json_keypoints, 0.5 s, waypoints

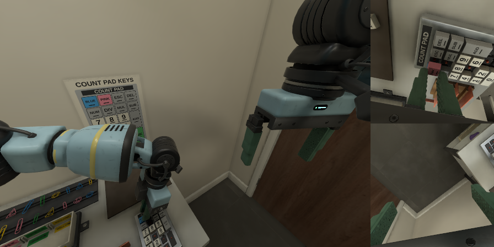R 385 -197 305, 0 0 -100, 0 100 0, 110. L 430 95 60, -17 34 -92, -89 -46 0, 15. Base. Camera 225 -8 472, 87 -8 -49, -9 -100 0
{"right": {"points": [384.8, -196.6, 425.0, 384.8, -261.6, 305.0, 384.9, -131.6, 305.1]}, "left": {"points": [450.4, 54.2, 171.1, 414.0, 86.7, 60.1, 445.0, 102.9, 60.2]}, "base": [0.0, 0.0, 0.000]}

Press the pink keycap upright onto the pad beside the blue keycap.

{"right": {"points": [384.8, -196.7, 424.9, 384.8, -261.7, 304.9, 384.9, -131.7, 305.0]}, "left": {"points": [450.8, 53.2, 162.2, 416.7, 86.2, 50.8, 444.9, 101.0, 51.2]}, "base": [-0.1, -0.2, 0.000]}
